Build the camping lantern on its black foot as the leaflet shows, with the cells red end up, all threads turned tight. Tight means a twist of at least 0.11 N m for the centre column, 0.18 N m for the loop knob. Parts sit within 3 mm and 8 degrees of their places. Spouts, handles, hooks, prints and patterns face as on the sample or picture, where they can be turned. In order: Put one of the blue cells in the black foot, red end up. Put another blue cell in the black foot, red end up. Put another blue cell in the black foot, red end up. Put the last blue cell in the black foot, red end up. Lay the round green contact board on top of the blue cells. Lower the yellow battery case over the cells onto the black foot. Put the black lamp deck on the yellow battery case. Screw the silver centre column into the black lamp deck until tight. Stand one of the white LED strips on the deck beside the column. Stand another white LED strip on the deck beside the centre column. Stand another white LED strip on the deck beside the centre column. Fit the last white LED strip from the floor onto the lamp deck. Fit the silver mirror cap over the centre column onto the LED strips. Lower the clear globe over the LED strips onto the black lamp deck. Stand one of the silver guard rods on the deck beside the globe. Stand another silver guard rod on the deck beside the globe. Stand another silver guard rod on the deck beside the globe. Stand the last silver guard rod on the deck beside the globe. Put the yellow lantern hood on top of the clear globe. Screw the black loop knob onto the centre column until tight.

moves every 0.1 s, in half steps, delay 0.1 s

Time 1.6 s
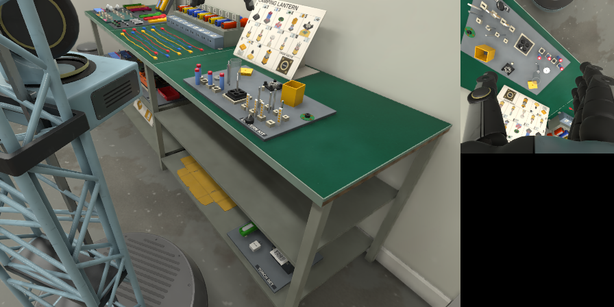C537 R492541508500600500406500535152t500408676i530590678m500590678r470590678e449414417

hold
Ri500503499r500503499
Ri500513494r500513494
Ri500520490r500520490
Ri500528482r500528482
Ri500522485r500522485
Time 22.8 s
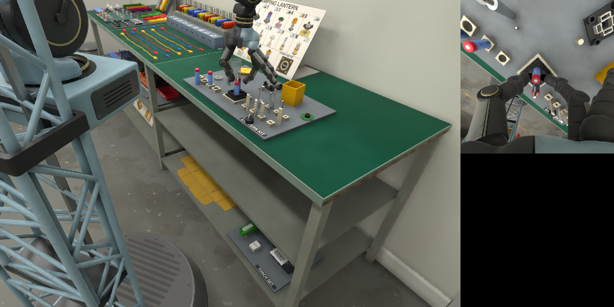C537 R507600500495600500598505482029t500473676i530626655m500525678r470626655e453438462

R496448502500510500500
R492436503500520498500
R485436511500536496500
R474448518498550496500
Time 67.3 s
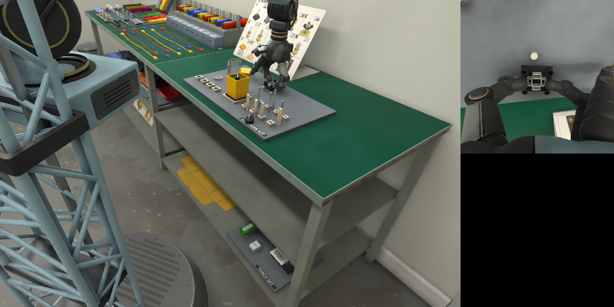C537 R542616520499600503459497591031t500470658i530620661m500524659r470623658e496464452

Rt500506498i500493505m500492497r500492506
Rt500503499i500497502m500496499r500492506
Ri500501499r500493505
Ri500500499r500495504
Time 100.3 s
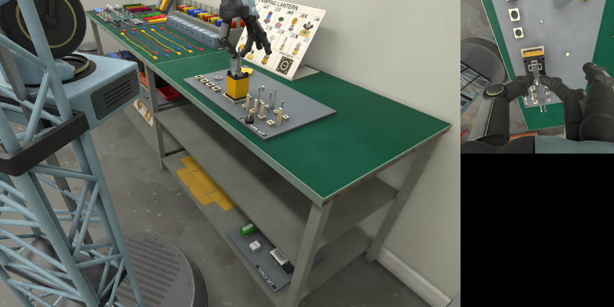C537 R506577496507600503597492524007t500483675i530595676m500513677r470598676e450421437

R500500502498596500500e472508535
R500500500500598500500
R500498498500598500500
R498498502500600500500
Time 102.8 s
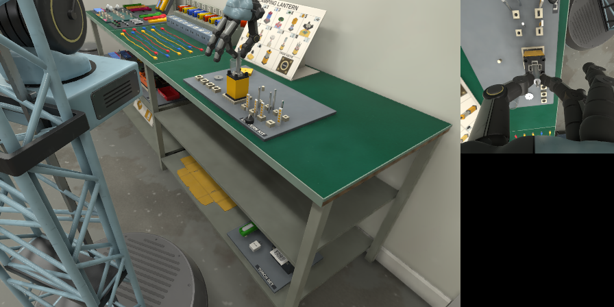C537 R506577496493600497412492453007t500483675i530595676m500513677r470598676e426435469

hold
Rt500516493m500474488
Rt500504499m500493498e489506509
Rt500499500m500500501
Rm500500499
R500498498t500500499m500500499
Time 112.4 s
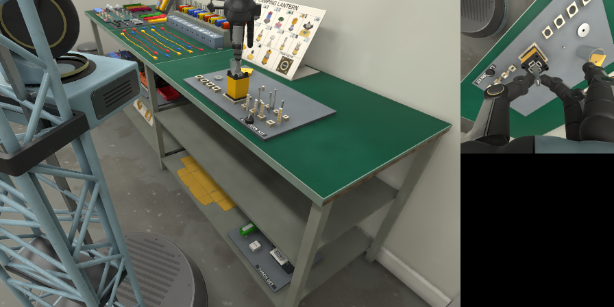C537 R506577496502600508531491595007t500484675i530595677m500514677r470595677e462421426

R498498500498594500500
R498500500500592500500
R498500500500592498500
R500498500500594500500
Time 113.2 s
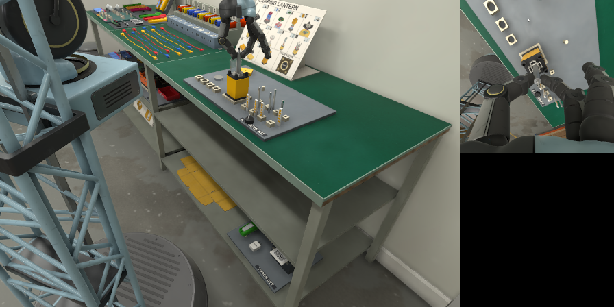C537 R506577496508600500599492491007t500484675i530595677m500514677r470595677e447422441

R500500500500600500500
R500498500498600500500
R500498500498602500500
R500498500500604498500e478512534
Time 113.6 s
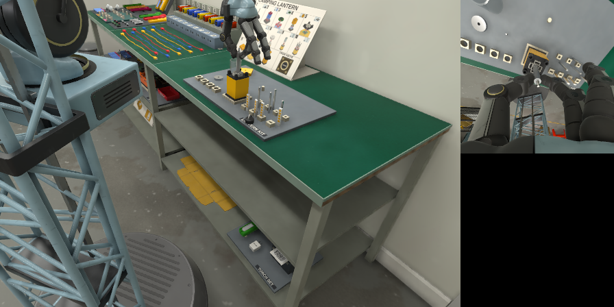C537 R506577496505600494568493427007t500484675i530595677m500514677r470595677e441424449

R500498500500606498500
R500500500500606500500
R502500500500608500500
R502498500500610500500
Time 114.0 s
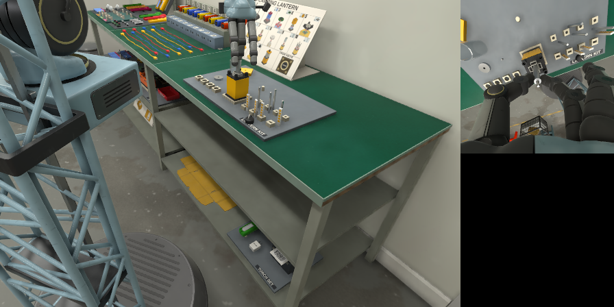C537 R506578496500600493498493400007t500484675i530595677m500514677r470595677e436427456

R500498498500610500500
R500498500500610500500
R500498500500606500500
R500500500500586500500e466526541
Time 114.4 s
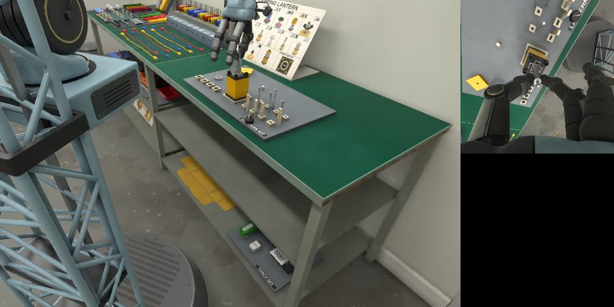C537 R506578496494600496423493437007t500484675i530595677m500514677r470595677e432431463

R500498500500560500500e457532548
R500498500500530500500
R500498500500510500500
hold
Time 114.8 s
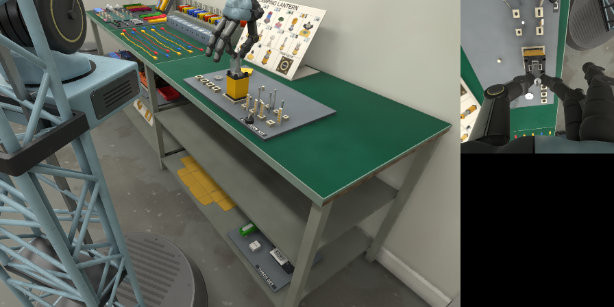C537 R506578496493600497412493454007t500484675i530595677m500514677r470595677e426435469

R500498500
hold
hold
Rt500517493m500474487
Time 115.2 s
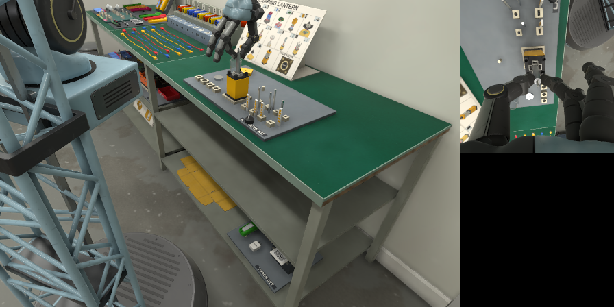C537 R506578496493600497412492453007t500484675i530595677m500514677r470595677e426435469

Rt500504499m500493498e491506509
Rt500499500m500500501
Rm500501500
Rt500500499
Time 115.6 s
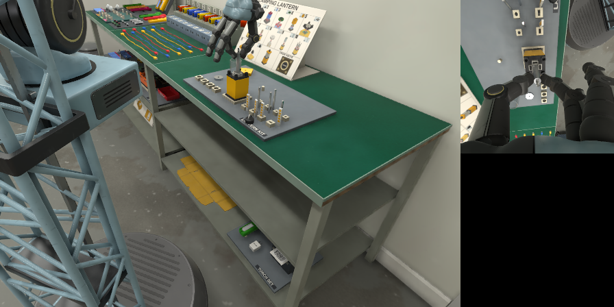C537 R506577496493600497412493453011t500481676i530595677m500516678r470595677e425436470

Rt500500499m500501499
Rt500497499m500503499
Rt500496499m500504499
Rm500503500
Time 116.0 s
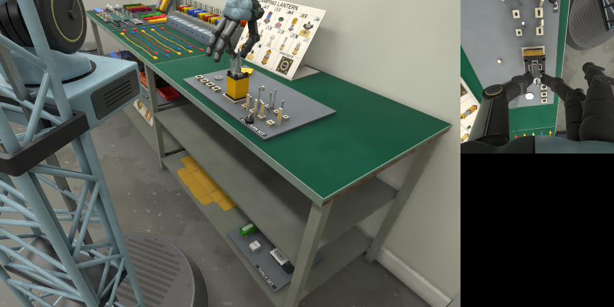C537 R506577496493600497412493453016t500479675i530595677m500518677r470595677e425436470

Rt500498500i500507497m500502500r500507497
Rt500499501i500517491m500502501r500517491e493506505
Ri500522486r500519489
Rt500499501i500519487r500516490e489510513
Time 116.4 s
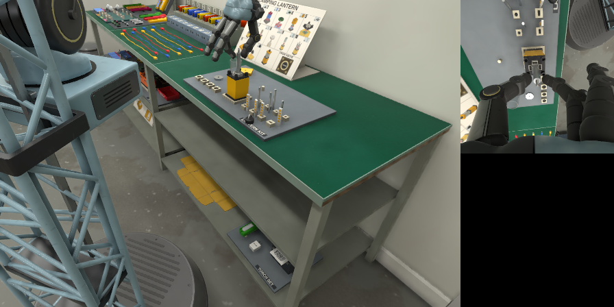C537 R506577496493600497412493453020t500477675i530609669m500521678r470608670e424437470

Ri500513491r500513491
R500500500500494500500i500509493r500511491
R500500500500472500500i500505495r500506495
R500500500500446500500r500505496
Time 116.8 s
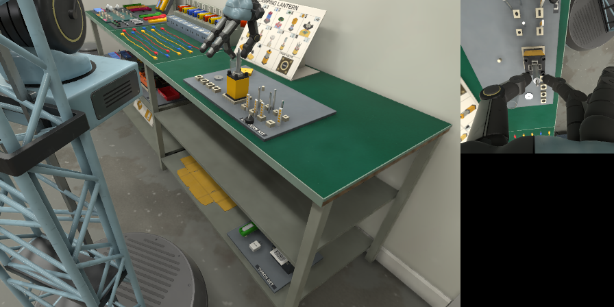C537 R506578496494600496419492442021t500476676i530621660m500521678r470621660e423437471

R500500500500418500500i500504497r500505496
R500500500500400500500r500503497
R500498500500394500500
R500498500500392500500i500502498
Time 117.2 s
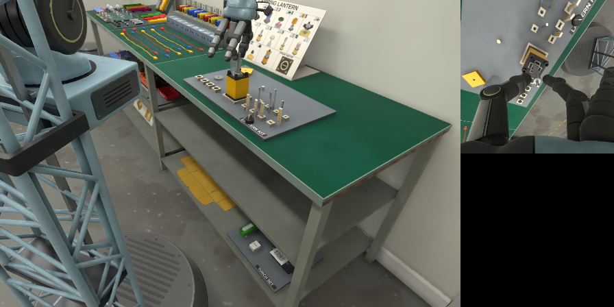C537 R506577496497600493466492406021t500476676i530624657m500521678r470624657e427433466

R498498500500392500500
R500498500500392500500
R498500498500394500500
R498500498500396500500
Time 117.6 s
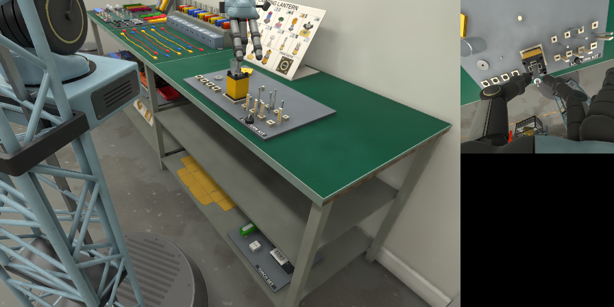C537 R506577496503600493542492409021t500476676i530625656m500521678r470625657e432428458

R500500500502398500500
R500498500502400500500
R500500498500402500500
R500500498500404500500
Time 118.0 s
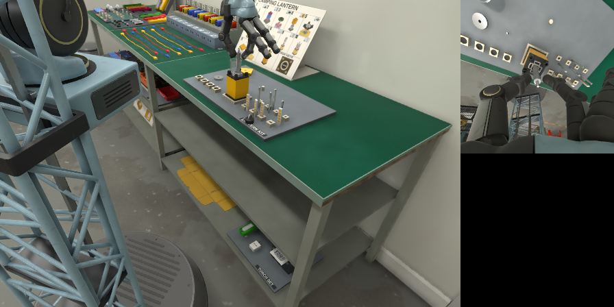C537 R506577496507600497591492460021t500476676i530625656m500521678r470625657e438424450

R500500500500406500500
R500498498502406500500
R498498500502406500500
R500498500500406500500
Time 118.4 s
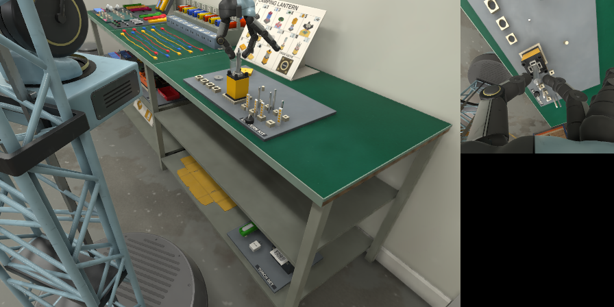C537 R506577496508600503593491535021t500476676i530625656m500521678r470625657e444421442

R500500498500406500500
R500502498500408502500
R502500498500410502500
R502500500500410500500
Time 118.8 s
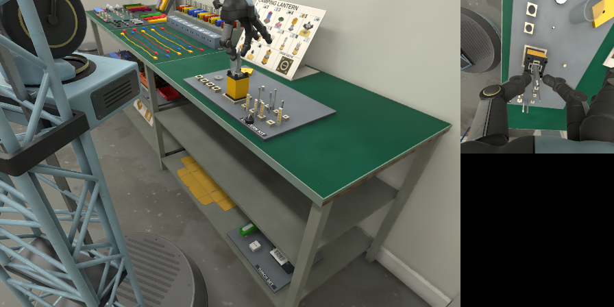C537 R506577496505600506559492581021t500476676i530625656m500521678r470625657e452421435

R500500500502410500500
R500500498502408502500
R502500500500406502500
R502500500500406500500
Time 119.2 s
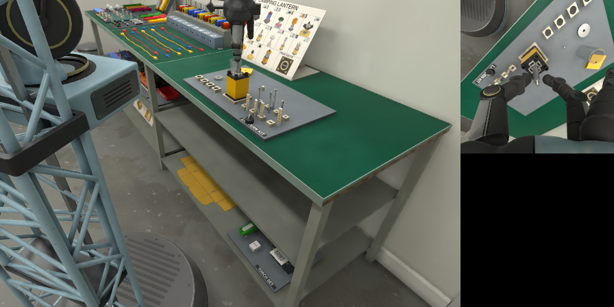C537 R506577496500600508496492600021t500476676i530625656m500521678r470625657e461422428

R500500500500404500500
R500500500500402500500
R500500500500400500500
R500500500500398502500e551518469
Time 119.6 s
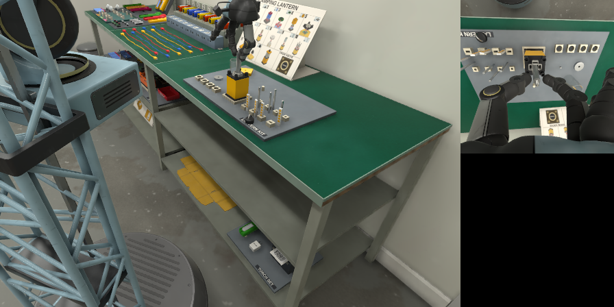C537 R506577496495600506433492574021t500476676i530625656m500521678r470625657e469424423

R502500500500398502500
R502500500500396500500
R500500502500394500500
R498500502500392500500
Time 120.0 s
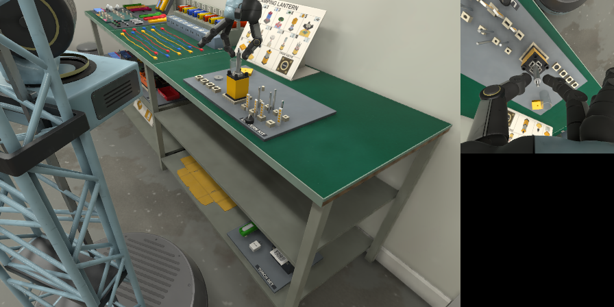C537 R506577496493600501401493508021t500476676i530625656m500521678r470625657e478428418

R502500500500396500500
R500502500500414500500e540524478
R498500500500438500500
R500500500500466500500
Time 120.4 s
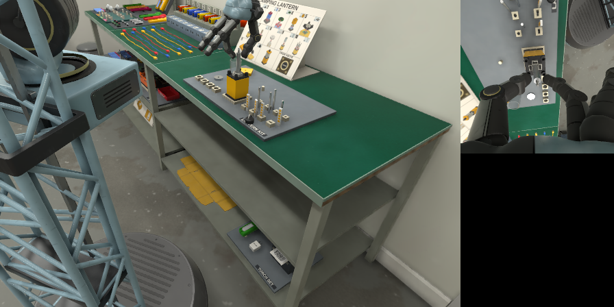C537 R506577496494600497415493448021t500476676i530625656m500521678r470625657e486433414

hold
hold
hold
hold
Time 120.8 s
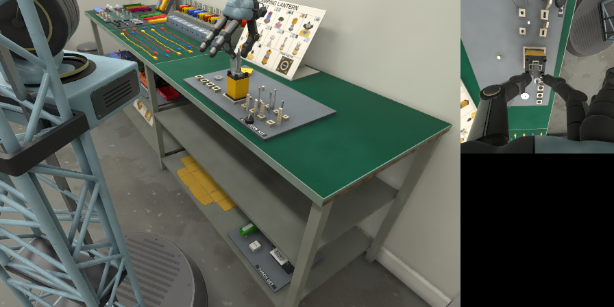C537 R506577496494600496418493443021t500476676i530625656m500521678r470625657e487433413

hold
Rt500504500m500496500
R500502498t500505500m500495500
Rm500495500
Rt500505500m500495500
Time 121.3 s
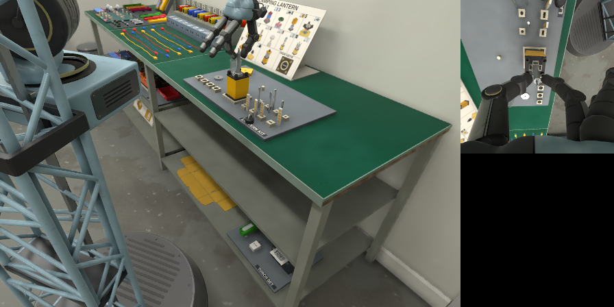C537 R506577496494600496418493444013t500480676i530625656m500517678r470625657e487433413

Rt500505500m500495500
Rt500501500m500499500
R498500500t500509496i500496503m500485493r500497503
R498500500500500502500t500519491i500493506m500470484r500493506
Rt500526486i500493506m500461476
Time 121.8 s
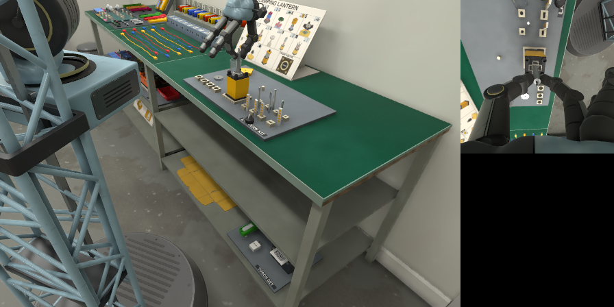C537 R506577496493600496418492444008t500483675i530621660m500514677r470621661e487433413

R500500500500504500500i500492506m500462478r500492506
R500498500500524500500t500525487i500492506r500492506
R500498500500548500500i500492506m500462478r500492506
R500498500500576500500i500492505r500492505
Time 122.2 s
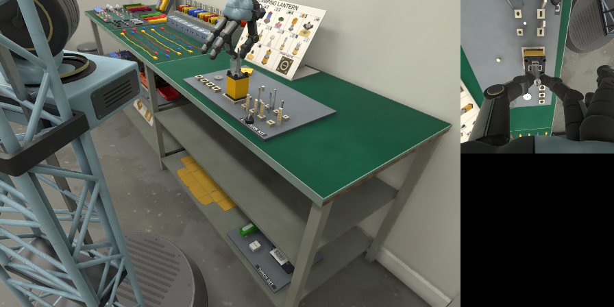C537 R506577496493600497410492458007t500484675i530613666m500514677r470613666e485432414

R500498500500596500500i500492505r500492505
R498498500500606500500i500492505r500492505
R500498500500608500500i500492505r500492505
R500498498500608500500i500492505r500492504
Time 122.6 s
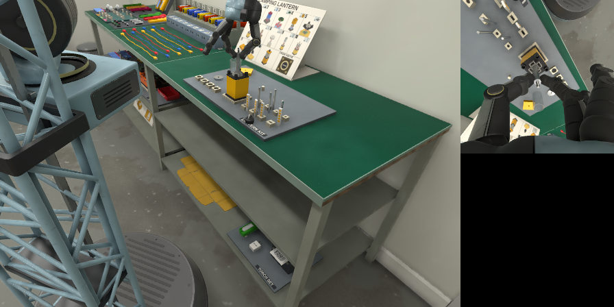C537 R506577496492600503405492529007t500484675i530603672m500514677r470603672e478428418

R500498500500606500500
R498498500500602500500
R498498500498600500500r500496501
R500498500498600500500
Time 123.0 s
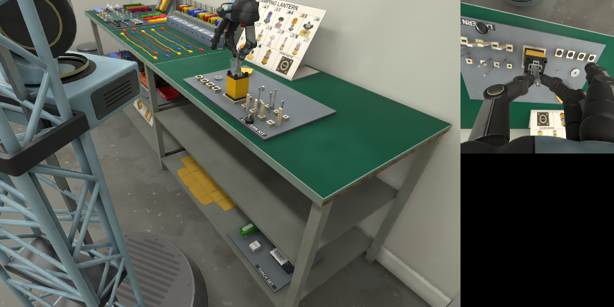C537 R506577496496600507449491586007t500484675i530598675m500514677r470597675e469424423

R500498500500598500500
R498498498500596500500
R498498498500594500500
R500498502498592498500
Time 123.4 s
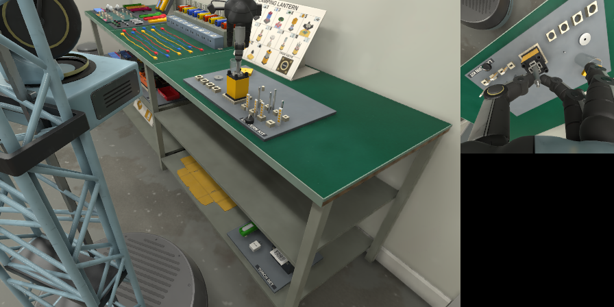C537 R506578496501600509524491597007t500484675i530598676m500514677r470594676e460421429

R498498500498590500500
R498498500500590500500
R500498500500592500500
R500498500498592500500
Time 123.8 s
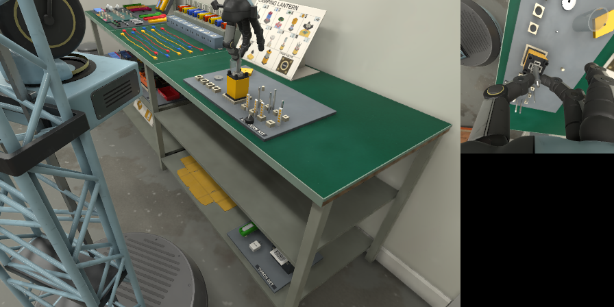C537 R506578496505600506573492568007t500484675i530598676m500514677r470594676e451421436

R498498502498590500500
R498498500498592498500
R498498500500594500500
R500500500500594500500
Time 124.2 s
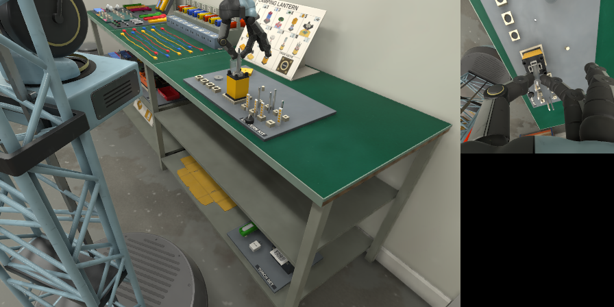C537 R506578496508600501599492509007t500484675i530598676m500514677r470594676e444422444

R502498500500596500500
R500498502498598500500
R498500502498600500500
R500500500498602500500e474518538
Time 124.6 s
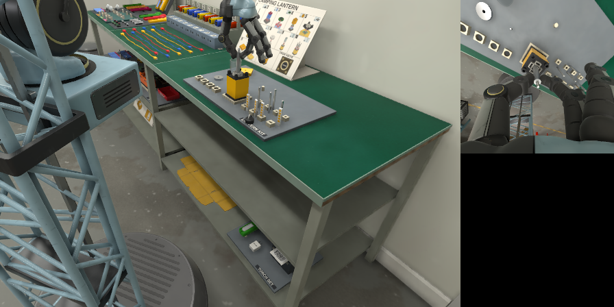C537 R506578496506600496581493442007t500484675i530598676m500514677r470594676e437425452

R500498500500600500500
R500498500500590500500
R500498500500578500500
R500498500500566500500
